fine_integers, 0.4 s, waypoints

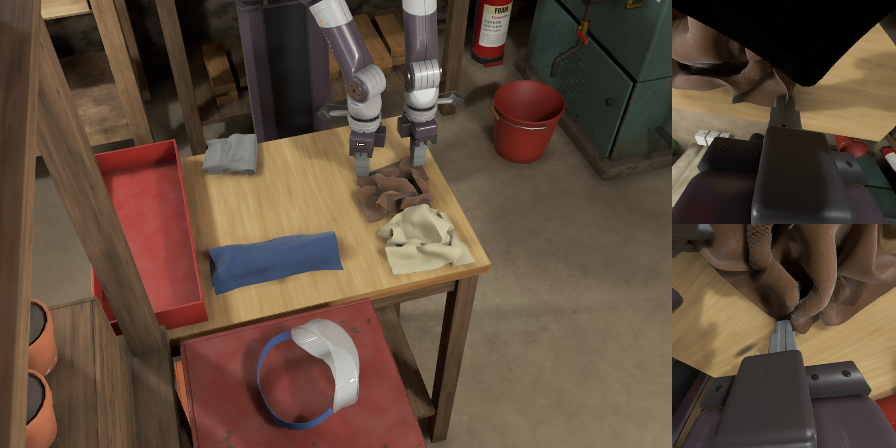R 506 54 816, 5 -4 -100, 92 -40 6, 0. L 501 183 813, 5 0 -100, -100 0 -5, 3. Base. Camera 1597 -250 1874, -66 14 -74, 24 97 -3
50564,5352,81625,25790,16886,328,0,50104,18265,81332,-21983,21950,-590,265,0,0,0

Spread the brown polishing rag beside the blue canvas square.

50582,5371,81244,25749,16892,345,236,49980,18308,81027,-22002,21971,-525,0,12,-6,1
